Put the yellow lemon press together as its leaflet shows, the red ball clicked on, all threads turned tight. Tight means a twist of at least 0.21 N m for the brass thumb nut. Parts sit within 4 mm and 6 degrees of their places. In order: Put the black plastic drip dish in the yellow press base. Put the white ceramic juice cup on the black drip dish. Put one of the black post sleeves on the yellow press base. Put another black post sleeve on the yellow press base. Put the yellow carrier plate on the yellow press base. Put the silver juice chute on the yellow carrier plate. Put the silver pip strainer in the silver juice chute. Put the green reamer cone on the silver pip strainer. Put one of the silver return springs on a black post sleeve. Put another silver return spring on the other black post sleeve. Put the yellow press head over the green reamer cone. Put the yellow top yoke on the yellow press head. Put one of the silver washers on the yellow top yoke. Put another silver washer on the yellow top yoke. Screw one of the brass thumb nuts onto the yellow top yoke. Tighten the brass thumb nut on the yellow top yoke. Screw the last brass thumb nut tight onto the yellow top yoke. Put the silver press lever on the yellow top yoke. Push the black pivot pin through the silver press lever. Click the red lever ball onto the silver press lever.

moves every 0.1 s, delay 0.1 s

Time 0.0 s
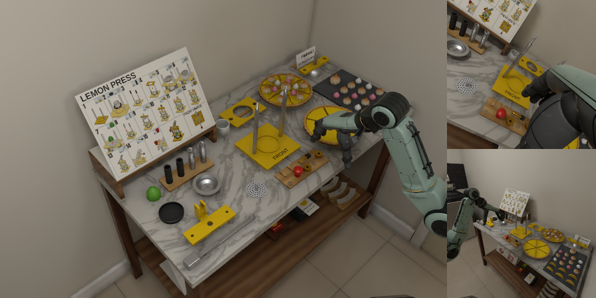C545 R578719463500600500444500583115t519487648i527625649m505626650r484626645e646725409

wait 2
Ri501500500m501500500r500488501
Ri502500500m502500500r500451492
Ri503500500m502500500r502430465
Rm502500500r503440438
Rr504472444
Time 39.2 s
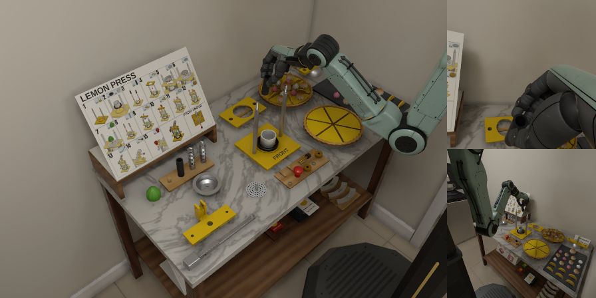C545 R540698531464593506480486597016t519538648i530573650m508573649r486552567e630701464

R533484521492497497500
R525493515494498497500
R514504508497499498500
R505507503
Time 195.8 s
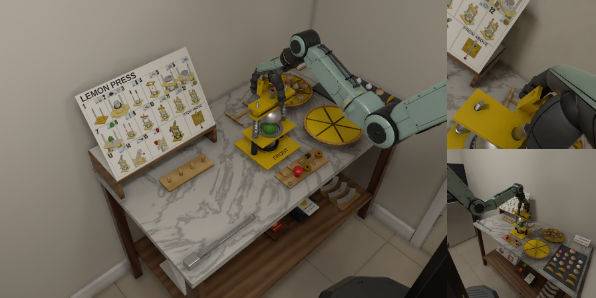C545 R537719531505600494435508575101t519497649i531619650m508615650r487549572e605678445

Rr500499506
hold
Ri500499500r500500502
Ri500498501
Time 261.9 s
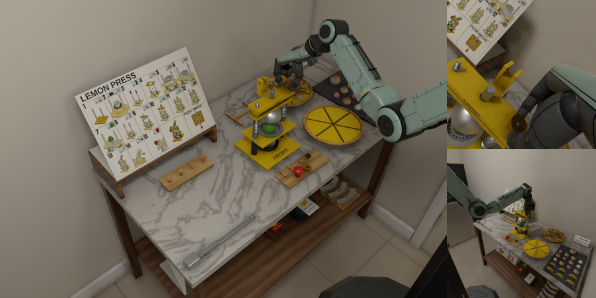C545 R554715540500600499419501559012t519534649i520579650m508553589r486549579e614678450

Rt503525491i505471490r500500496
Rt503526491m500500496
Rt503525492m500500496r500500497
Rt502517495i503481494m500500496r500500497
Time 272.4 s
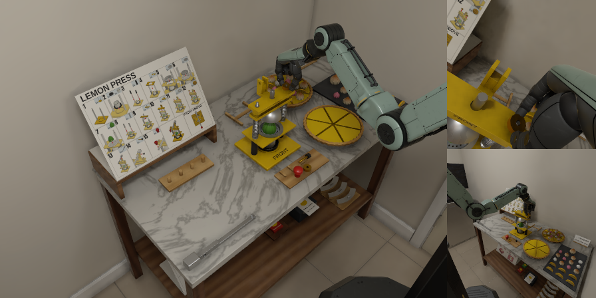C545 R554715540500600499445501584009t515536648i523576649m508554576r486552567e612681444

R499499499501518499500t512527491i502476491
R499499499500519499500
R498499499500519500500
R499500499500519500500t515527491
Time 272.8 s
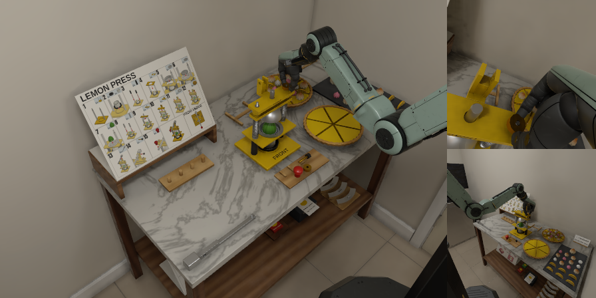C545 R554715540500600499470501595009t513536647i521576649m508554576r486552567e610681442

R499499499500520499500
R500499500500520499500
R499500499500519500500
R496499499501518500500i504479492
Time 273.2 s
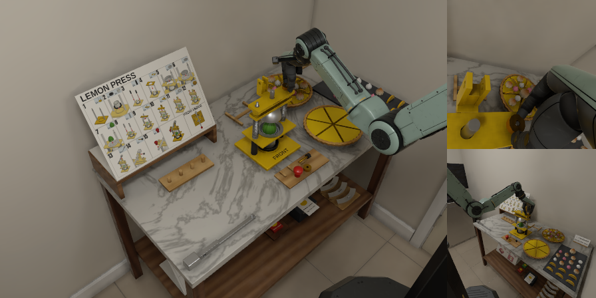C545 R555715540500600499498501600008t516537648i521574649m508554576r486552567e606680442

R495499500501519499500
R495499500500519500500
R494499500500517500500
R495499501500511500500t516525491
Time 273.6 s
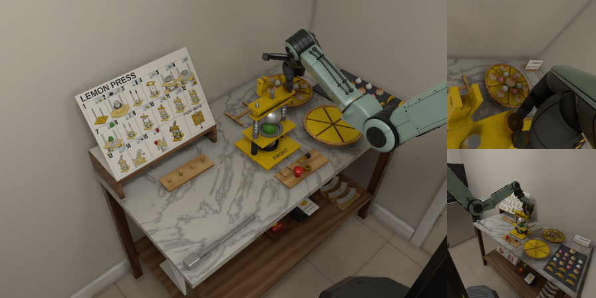C545 R555715539500600500528500596006t513539647i522574649m508554576r486552567e602678443

hold
Rt519525491
hold
R499501500500500500500
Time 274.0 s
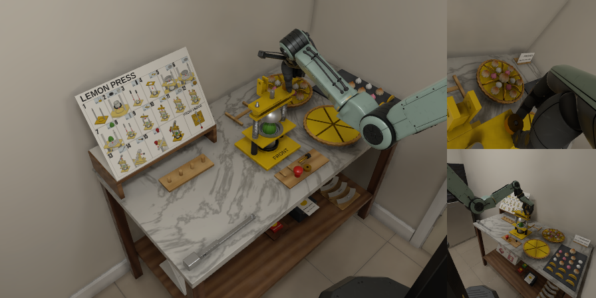C545 R555715539500600500531500595006t513539647i523573649m508554576r486552567e601677444

Rt520525491i502480493
hold
R494500502t505522492i503479492
hold
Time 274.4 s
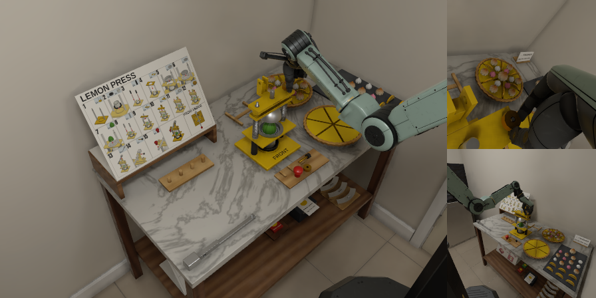C545 R557715538501600499531501595002t519541647i522571648m508554576r486552567e602678443

hold
Rt506523492i504478491
hold
Rt505514496i502486495
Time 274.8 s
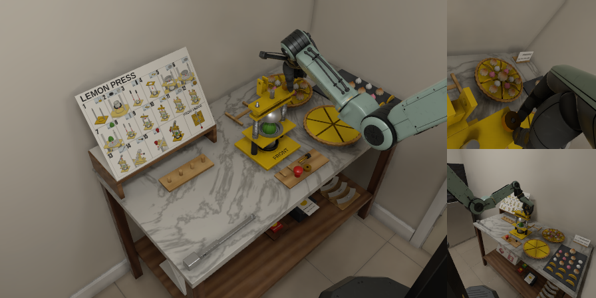C545 R557715539501600499532500595000t515543646i522570648m508554576r486552567e602677443

Rt501503499i500497499
Rt500499500i500501500
Rt501499500
Rt502499500i500500499
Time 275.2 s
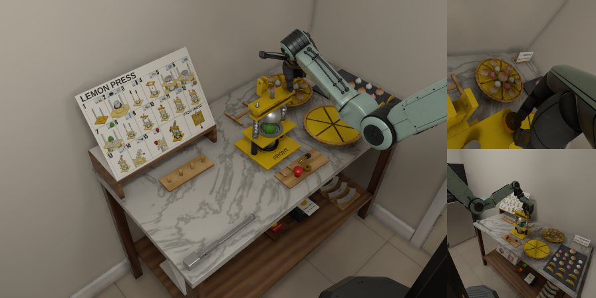C545 R556715539501600499532500595003t513541646i521573649m508554576r486552567e601677443

Rt503499500
Rt504497500i500501500
Rt506490501i499508501m500499505r500498505
Rt508487502i499512501r500497507
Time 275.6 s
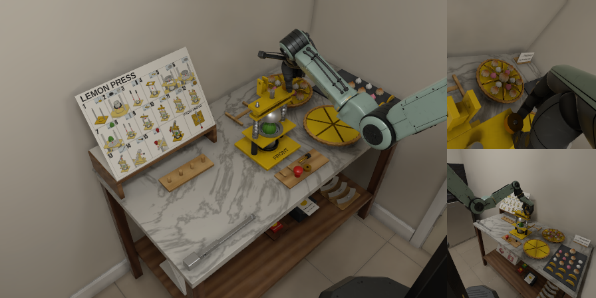C545 R555715539500600499531500595011t514535647i521577649m508554577r486551568e601677443

Rt508487502i499512501m500499509r500497508
Rt503493501i499505500m500500507r500499507
Rt500499500i499500500m500500507r500500505
Ri500498500m500500505r500500504
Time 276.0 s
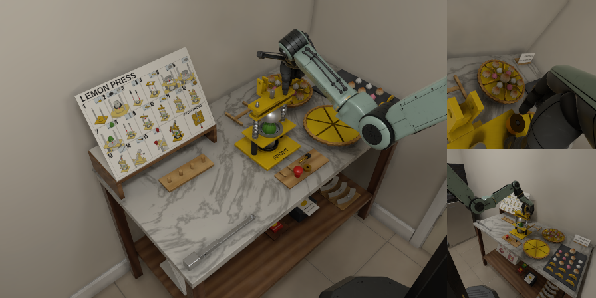C545 R555715539500600500531500595026t521525648i519587650m508552587r487549578e601677443

Rt498502500m499500503
hold
hold
R498499500500498500500t500501500
R496499500500495500500
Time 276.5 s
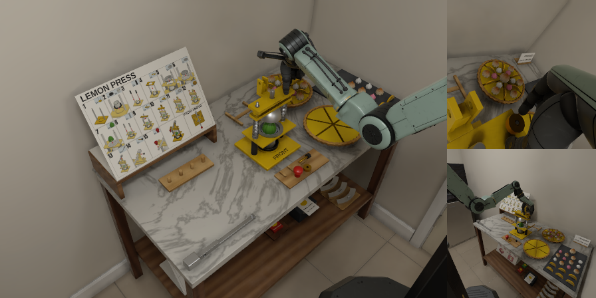C545 R555715539500600499531500595024t519526648i520586650m508552589r487548580e601677444

R497499500500492500500
R499499500500488500500
R500499500500485500500
R501500500500483501500
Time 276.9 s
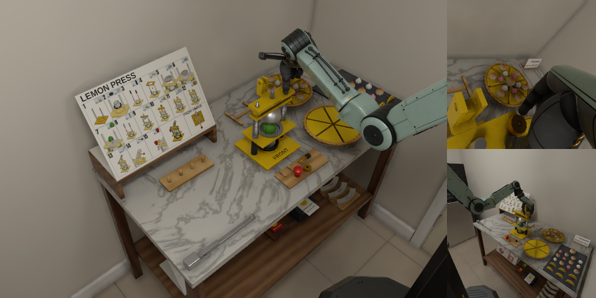C545 R554714540501600499513500599023t519527648i520586650m508552589r487548580e603678442

R501500500500482501500
R500500500500482501500
R500500501500482500500
R500500500500482500500
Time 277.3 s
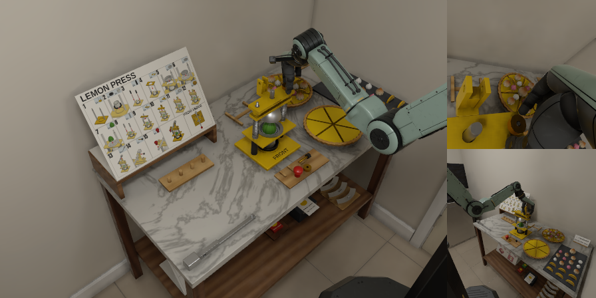C545 R554715540500600499489501599023t519527648i520586650m508552589r487548580e608680442

R500500500500482501500
R500500500500482501500
R500499501500482500500
R500499500500482500500
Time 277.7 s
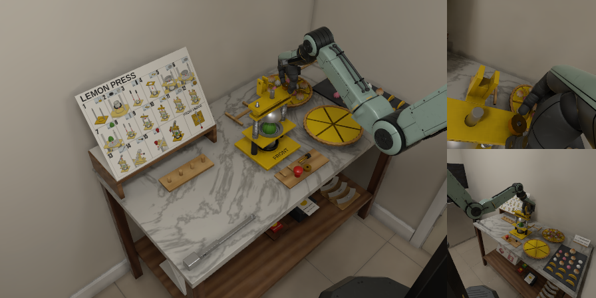C545 R554715540501600500462501592023t519527648i520586650m508552589r487548580e611681443

R500499500500482501500
R500500500500483501500
R500500501500485501500
R500500500499486500500
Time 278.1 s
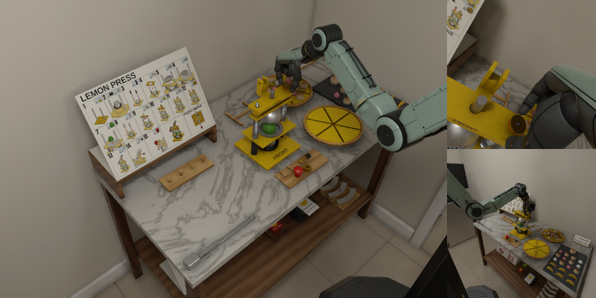C545 R553714540500600500439500579023t519527648i520586650m508552589r487548580e613680445

R500500500499490500500
R500500500500494500500
hold
hold
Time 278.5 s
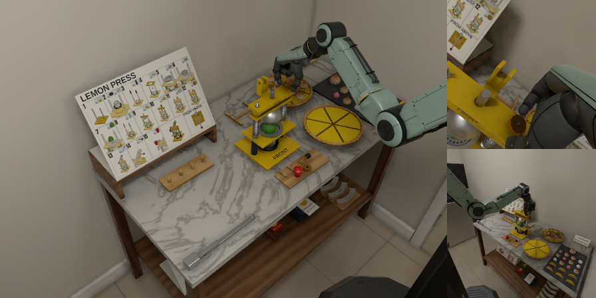C545 R553714540501600500429500570023t519527648i520586650m508552589r487548580e613679447

R500500499
R499500499t500504500i500496500
Rt500508500i500493500
Rt500510500i501490500
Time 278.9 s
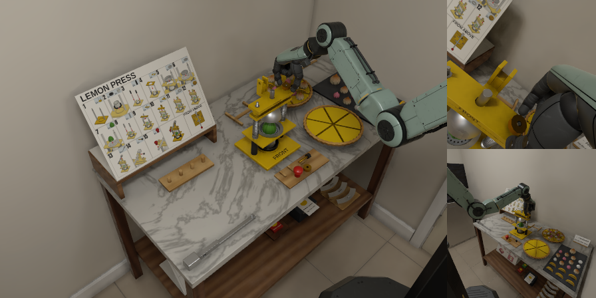C545 R553714540500600500429500570018t520530648i520583650m507552589r487548580e613679447

Rt500510500i501489500
Rt500501499i500499499
Rt501511496i501490496m500500497r500500497
Rt502522492i503480492m501500496r500500496
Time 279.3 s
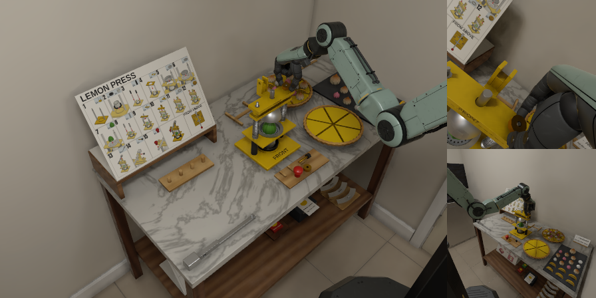C545 R553715540501600500429501570013t520534648i521578649m508553589r487548579e613679447

Rt503526491i504476491
Rt502527492i504476492m500500496r500500496
Rm500500496
Ri504476492m500500496r500500497
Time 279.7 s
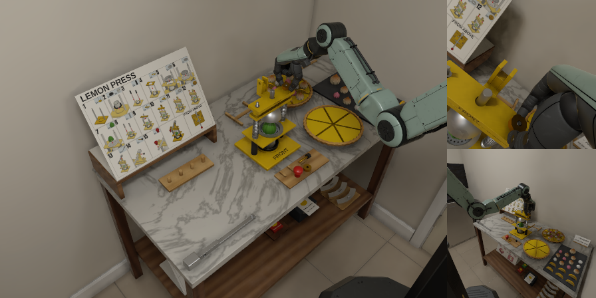C545 R553715540501600500429501570011t520535648i521577649m508553583r487548574e613679447

Ri504475491m500500496r500501497
hold
Rt502526491m500500496r500501497
hold
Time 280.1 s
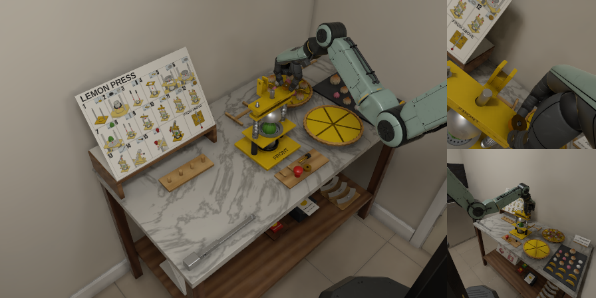C545 R553715540501600500429501570011t520535648i521577649m508553578r487550570e613679447

Rm500501497r500501497
hold
hold
R500499500500505500500r500501499
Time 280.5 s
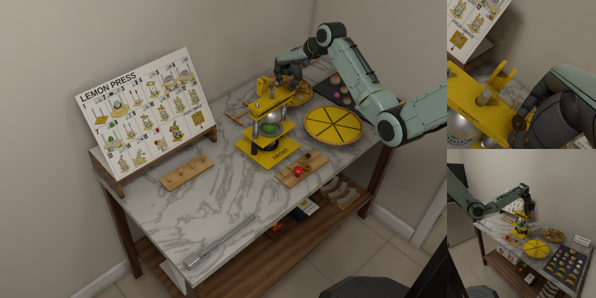C545 R553715540501600500429501570011t520535648i521577649m508554576r487550568e613679447

R500499500500511500500
R499499499500513500500
R500499500500513500500
R500499500500508500500
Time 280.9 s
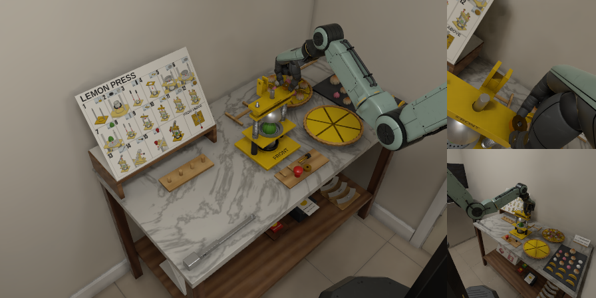C545 R553715539500600499444501583010t517536648i521576649m508554576r486551567e612680444

hold
hold
hold
Rt507526491
R501499500500503500500
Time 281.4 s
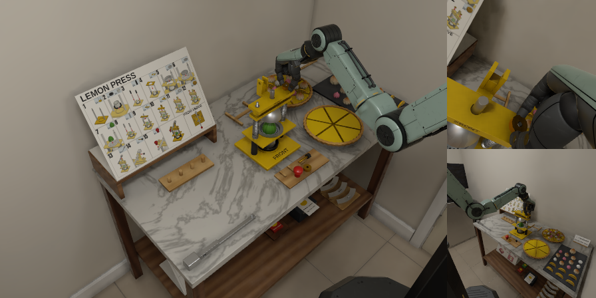C545 R553715539500600499444501583010t516536648i521576649m508554576r486551567e612680444

R501499500500509500500
R500499500501513500500
R500499500501514500500
R500499500500511500500t509526491i504477492
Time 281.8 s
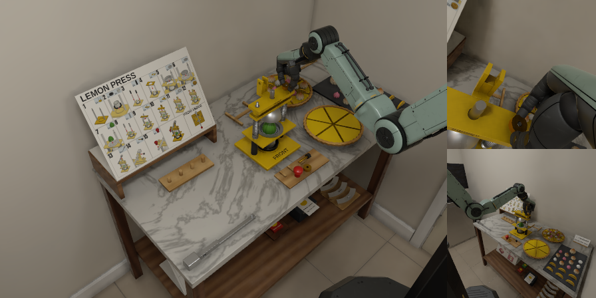C545 R553715540500600500461500592009t514536648i521576649m508554576r486551567e611681442

hold
hold
Rt512526491
hold
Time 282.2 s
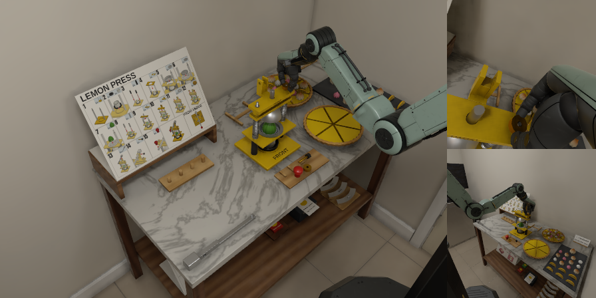C545 R553715540500600500463500593009t515536648i522576649m508554576r486551567e611681442

R500499500500504500500
R500499500500509500500
R500499499500513500500
R500499499500514499500t513526491i503478492
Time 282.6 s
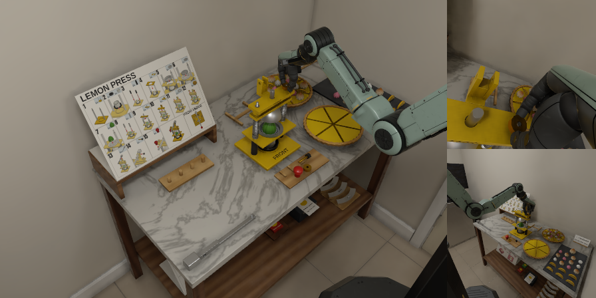C545 R553715540499600500473500596009t515536648i522576649m508554576r486551567e610681441

R500499499500511499500
R500499500500506500500
hold
hold
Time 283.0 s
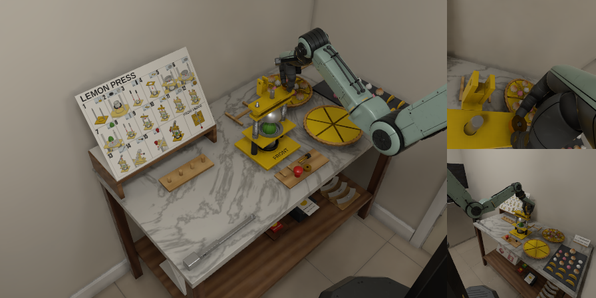C545 R553714540500600500483500598009t515536648i523576649m508554576r486551567e608681441

Rt511520494i501483494
Rt504507499i500494499
Rt500499500i500501500
hold
Rt501500500i500501500
R500500499t501500500i500501500
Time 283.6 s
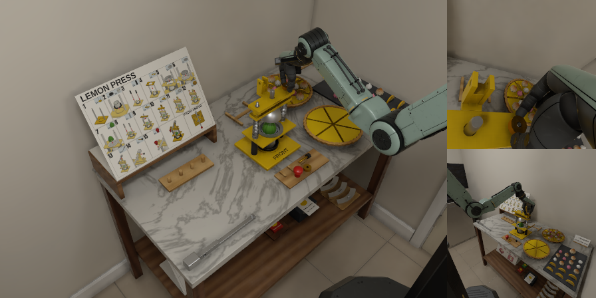C545 R553714540500600500483500599013t514533648i523578650m508554576r486551567e608680441

Rt501498500i500503500
Rt503492500i499507500m500499504r500499504
Rt504492500i498508500m500499508r500497507
Rt503495500i497505500m500498509r500497508
Ri498501500m500500507r500499507
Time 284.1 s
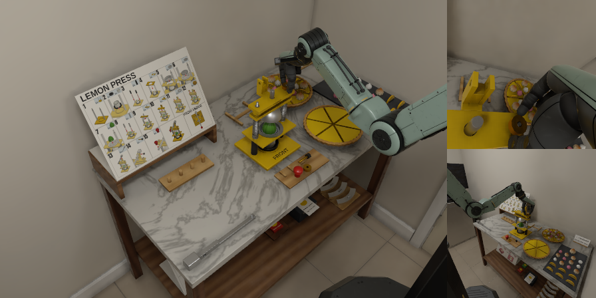C545 R553714539500600500483500599023t518527648i521586650m508552582r487549572e608681441

Rt501500500m500500506r500500505
Rt501500501m500500503r500500504
Rm500500503
hold
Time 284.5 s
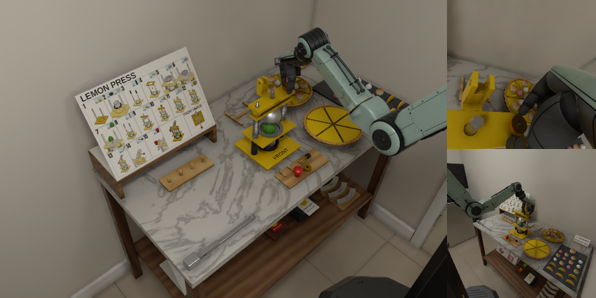C545 R553714539500600500483500599024t519526649i520586650m508552589r487548579e608681441

R500499500
R500494500
R501488498
R504483492501497500500
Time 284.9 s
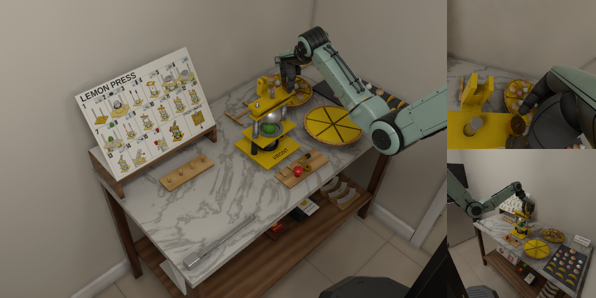C545 R554711539500600500483500599023t519526649i520586650m508552590r487548580e608680442

R507482483501494500500
R512492470502491500500
R516506460502487501500
R517520459502484501500
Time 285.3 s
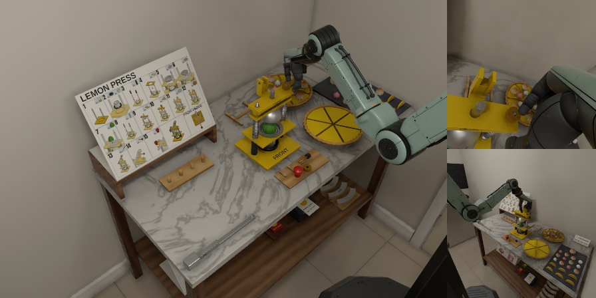C545 R558709528499600503470497595023t519526649i520586650m508552590r487548580e615686432

R516528464501483500500
R514536470500483500500
R513540475499483500500
R512542478499483499500
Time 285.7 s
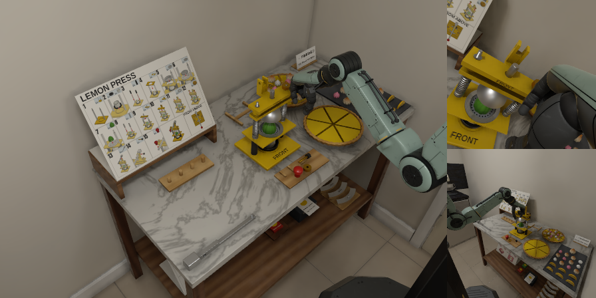C545 R564723514498600504446496584023t519526649i520586650m508552590r487548580e626691417

R511543479499483499500
R510545480499483500500
R510545482499483500500
R510545483499483499500
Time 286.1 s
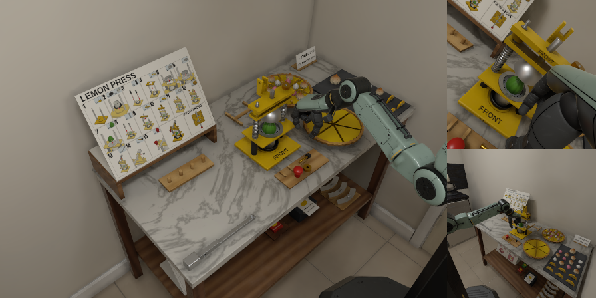C545 R569742505499600502426497567023t519526649i520586650m508552590r487548580e631692409

R509544484498483499500
R508539486499485499500
R507533488499488499500
R505524490499491500500
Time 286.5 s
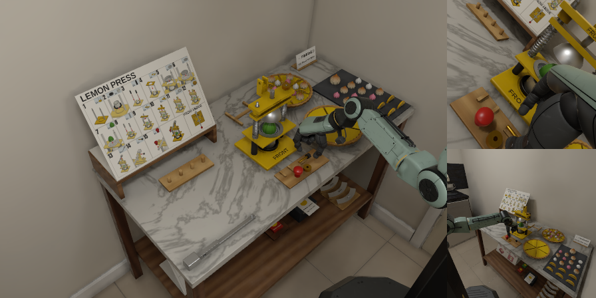C545 R572760498500600500413500549023t519526649i520586650m508552590r487548580e632692408

R503515495500494500500
R501507498
hold
hold
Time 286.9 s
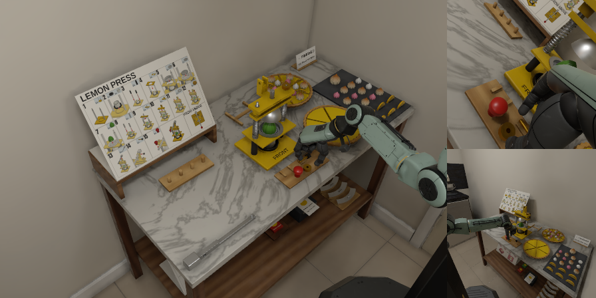C545 R573764497500600500410500544023t519526649i520586650m508552590r487548580e632692409

R500505499
R501511499
R501515500
R500517501
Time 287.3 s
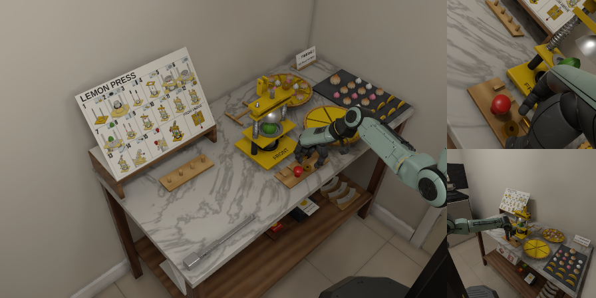C545 R573768497500600500410500544023t519526649i520586650m508552590r487548580e632692409

R500515500
R500511499
R500506499
R500502500500500500500
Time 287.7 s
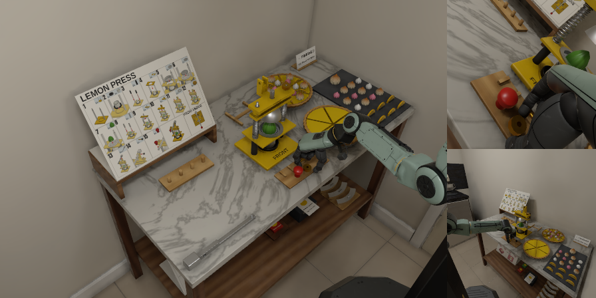C545 R573773497500600500410500544023t519526649i520585650m508552590r487548580e631692410

hold
Rt501503500
Rt500506500i500497501
Rt500509500i500493501
Rt500511500i501490501
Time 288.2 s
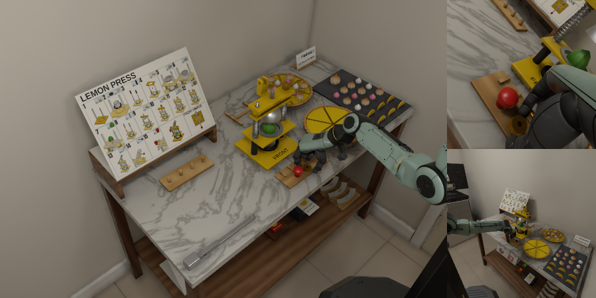C545 R573773497500600500410500544019t519530649i520585650m508552590r487548580e631692411

Rt500505500i501493500
Rt500504499i501492499
Ri501493498
Rt501507498i501489497m500500497r500501498
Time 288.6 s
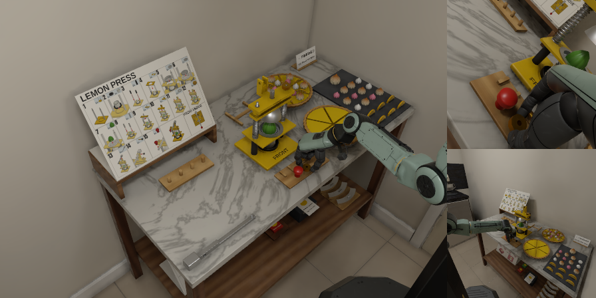C545 R573773497500600500410500544011t519536649i520579651m508552590r487548580e631692411

Rt501511497i502487496m500499496r500500496
Ri502488497
Rm500500496r500500496
Rm500500496r500500497
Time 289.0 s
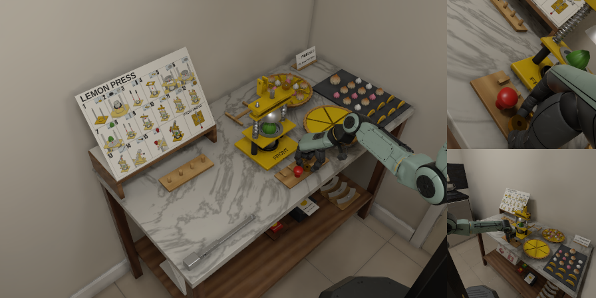C545 R573773497500600500410500544009t519536649i521577650m508551586r487548576e631692411

Rm500500496r500500497
Rm500500496r500501497
hold
Rm500500496r500501497
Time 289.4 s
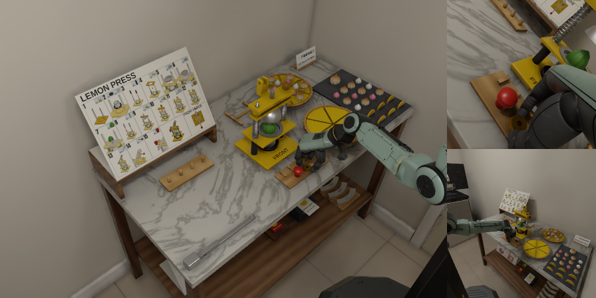C545 R573773497500600500410500544009t519536649i521578650m509552581r487549572e631692411

hold
R500500499m500501497r500501497
R500495499
R500487500
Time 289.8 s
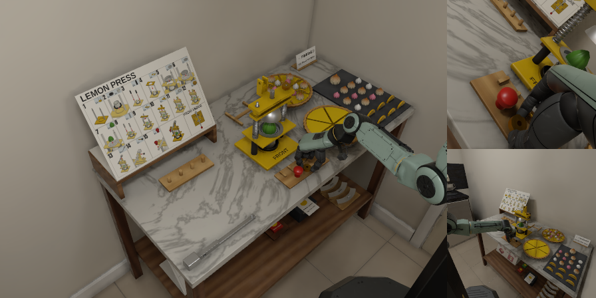C545 R573773497500600500410500544010t519536649i521578650m509552577r486550569e631692410

R498476501m500502499r500501499
R495467501500499500500
R488461502499497500500
R481458503499495500500
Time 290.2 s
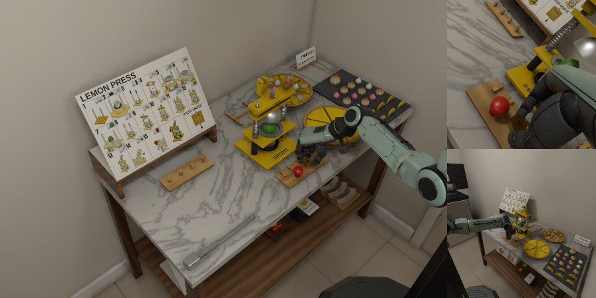C545 R572761497500600500410500543011t519536649i521578650m509554576r486551567e631692409

R476457505500494500500
R474457505500494500500
R473457506499494500500
R472458506499494500500
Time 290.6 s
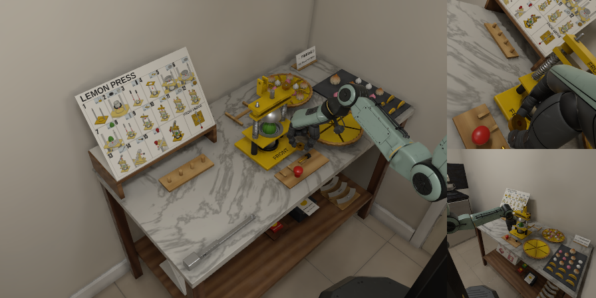C545 R561743499500600500406500535011t519536649i521578650m509554576r486551567e627691417

R472458507499494501500
R471459509500494501500
R469461511500494501500t502511497
R468463512500494502500
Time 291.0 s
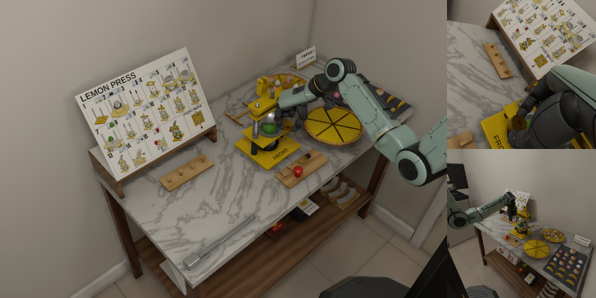C545 R549725503500600501404500527011t519536649i521578650m509554576r486551567e619688428

R467466515500495503500
R467470519500495502500
R468477521500494501500
R472486521500494500500
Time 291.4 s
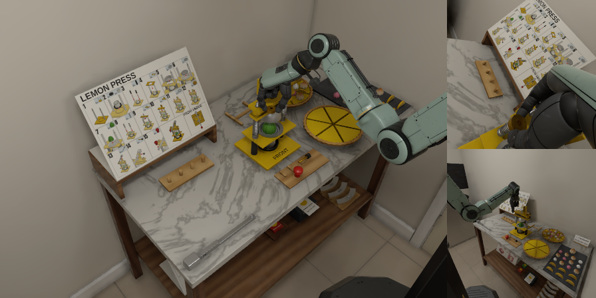C545 R532710511497600500401497517011t520536648i521578650m509554576r486551567e608680442

R481496517500495498500
R489502512500496498500
R496503505500498499500
hold
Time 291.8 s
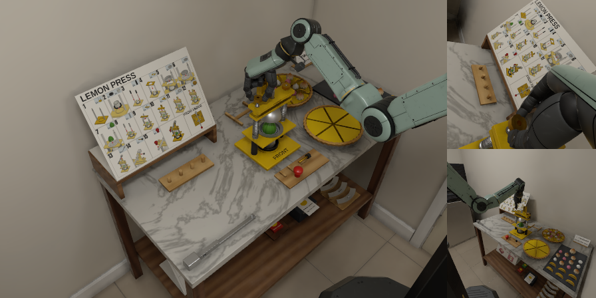C545 R527709517500600499401500511011t520536648i521578650m509554576r486551567e603675449

hold
hold
hold
R501500501501500501500
